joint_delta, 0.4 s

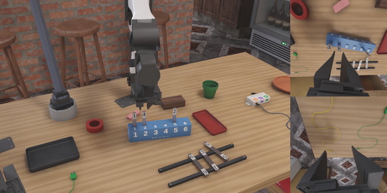R joints 1 24 75 81 89 -1, 396 -295 120, 0 1 -100, -3 100 1, 75. L joints 28 5 98 75 90 4, 288 174 128, 4 -1 -100, 41 91 0, 22. Camera 928 -251 641, -71 47 -53, 56 83 -1

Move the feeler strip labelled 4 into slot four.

L497497512492500497500
